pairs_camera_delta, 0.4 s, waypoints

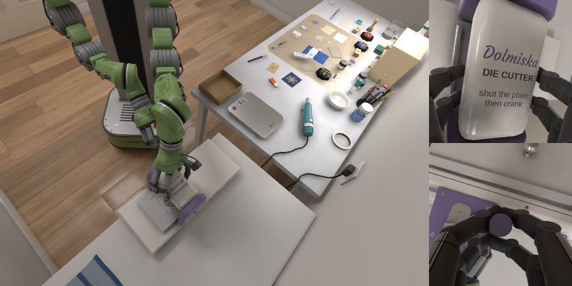R -168 13 762, 42 87 26, 54 -47 70, 0, tips 22 -5 146, 18 5 146, -18 -7 139, -18 -15 149. L -131 129 679, -12 80 59, -48 47 -74, 73, tips 18 42 146, 18 -47 144, -18 -52 145, -18 31 145. Camera 771, 14 -50 -86

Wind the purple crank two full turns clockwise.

R: position x=+8 y=-15 z=-25 rotation rx=+1.0 ry=+0.7 rz=+1.5 thumb thumb_x=-4 thumb_y=+25 thumb_z=-17 index index_x=+0 index_y=-36 index_z=-29 middle middle_x=+0 middle_y=-22 middle_z=-17 ring ring_x=+0 ring_y=+48 ring_z=-33 | L: position x=-5 y=+7 z=+15 rotation rx=+0.1 ry=-2.3 rz=+2.3 grip=-15 thumb thumb_x=+1 thumb_y=-12 thumb_z=-1 index index_x=+0 index_y=+32 index_z=-3 middle middle_x=+0 middle_y=+35 middle_z=-4 ring ring_x=+0 ring_y=-19 ring_z=-4
